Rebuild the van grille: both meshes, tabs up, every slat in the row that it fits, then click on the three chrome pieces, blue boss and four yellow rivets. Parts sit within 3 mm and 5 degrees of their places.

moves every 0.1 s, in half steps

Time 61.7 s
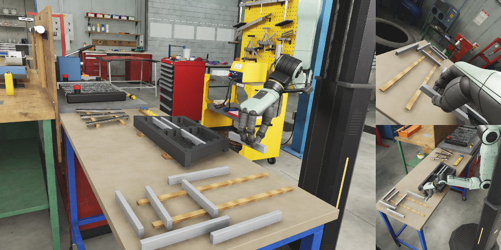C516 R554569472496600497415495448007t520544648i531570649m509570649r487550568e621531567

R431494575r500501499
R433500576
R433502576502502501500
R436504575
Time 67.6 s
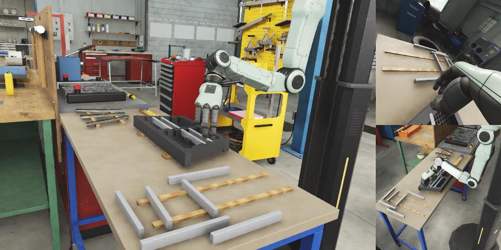C516 R523570484498600495477495403024t520535648i531577650m509577650r487548580e605531552

R504502459500466500500
R504502459501466498500
R502500459499466498500
R502502459498466499500
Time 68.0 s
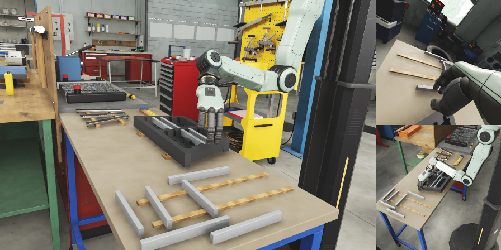C516 R524570474500600495503495400024t520535648i531577650m509577650r487548580e595529546

R504504459500466500500
R504508459500466500500
R502522459500466500500
R502534459501466498500
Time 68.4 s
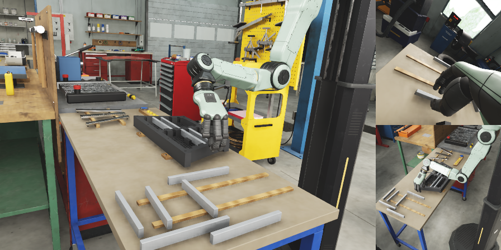C516 R525574465501600495530495405024t520535648i531577650m509577650r487548580e585526539

R503536463500470500500
R502532471500476500500
R502530480498482499500
R502524488498490499500
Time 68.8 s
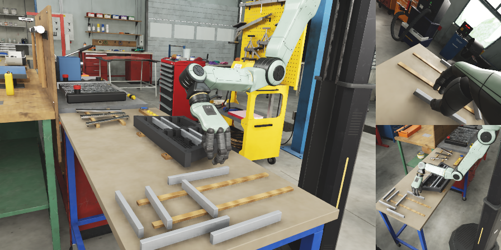C516 R525582459503600495546495411024t520535648i531577650m509577650r487548580e578521533

R501514496500496500500
hold
hold
hold
R499524502t500502500i500497500m500497500
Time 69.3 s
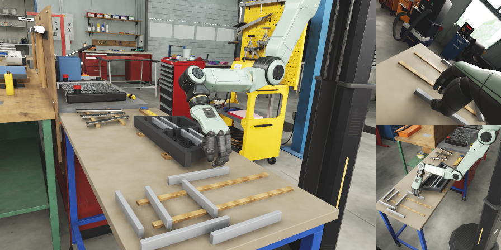C516 R525583459503600496547495412024t520535648i531577650m509577650r487548580e577521532

R498544501t500504500i500496500m500495500
R498536501i500496500
R498518499t500503500i500496500m500495500
R500508500t500503500i500496500m500495500
